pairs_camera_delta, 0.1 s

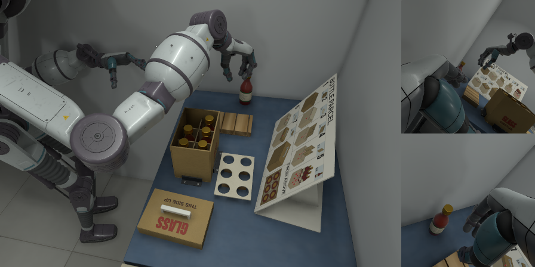R 129 -213 988, 5 67 74, 91 -34 25, 30, tips 21 33 153, 30 83 155, 6 83 155. L -291 -233 1119, 48 79 -39, -87 48 -9, 119, tips 21 13 152, 30 -130 154, 6 -130 154. Camera 776, -3 -70 -72

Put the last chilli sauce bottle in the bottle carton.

R: position x=+36 y=-29 z=+32 rotation rx=+2.9 ry=+4.2 rz=+7.6 grip=-1 thumb thumb_x=+0 thumb_y=+0 thumb_z=+0 index index_x=+0 index_y=+1 index_z=+0 middle middle_x=+0 middle_y=+0 middle_z=+0 | L: position x=+0 y=+0 z=+0 rotation rx=-0.1 ry=+0.1 rz=+0.0
